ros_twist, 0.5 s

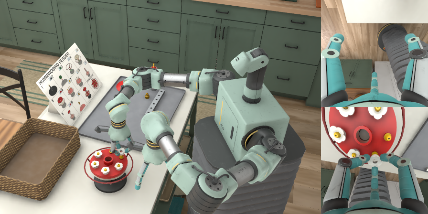R 516 -154 169, 0 0 -100, -72 -69 0, 29, tips 0 -20 146, 20 12 146, -20 13 146. L 429 143 324, 0 0 -100, 0 -100 0, 142, tips 0 82 147, 71 -41 147, -71 -41 147. Base. Camera 633 1031 1362, -19 -76 -63, -97 23 1

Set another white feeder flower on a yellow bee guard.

right_twist: {linear: {x: 0.001, y: -0.003, z: -0.001}, angular: {x: 0.00, y: 0.00, z: 0.00}}
right_gripper: {position: 0.014}
right_thumb: {thumb_x: 0.000, thumb_y: 0.000, thumb_z: 0.000}
right_index: {index_x: 0.000, index_y: 0.000, index_z: 0.000}
right_middle: {middle_x: 0.000, middle_y: 0.000, middle_z: 0.000}
left_twist: {linear: {x: 0.000, y: 0.000, z: 0.000}, angular: {x: 0.00, y: 0.00, z: 0.00}}
left_gripper: {position: 0.142}
left_thumb: {thumb_x: 0.000, thumb_y: 0.000, thumb_z: 0.000}
left_index: {index_x: 0.000, index_y: 0.000, index_z: 0.000}
left_middle: {middle_x: 0.000, middle_y: 0.000, middle_z: 0.000}
cmd_vel: {linear: {x: 0.000, y: 0.000}, angular: {z: 0.000}}
